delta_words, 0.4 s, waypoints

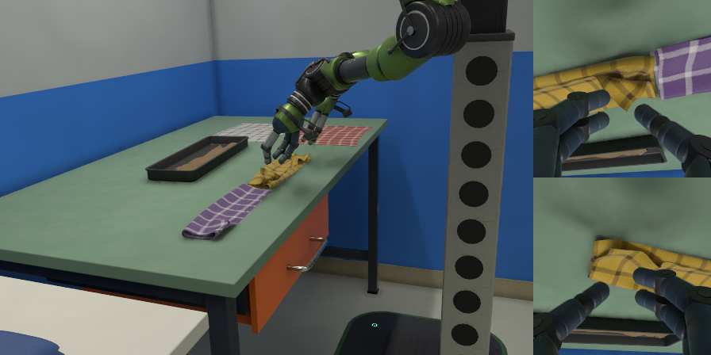R 107 326 1513, -46 89 4, -2 3 -100, 22, tips 0 -20 145, 12 18 146, -12 19 147. L 3 325 1282, -36 89 29, -68 -4 -73, 22, tips 0 20 145, 12 -20 147, -12 -19 146. Base. Camera 1204, -1 28 96, 100 5 0

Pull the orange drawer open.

R left 1 up 2 tipaway 0 open 1t500499500i500500500m500500500 L left 1 up 2 tipnear 1 tipright 1 close 3t500498500i500503500m500502500 B500500500
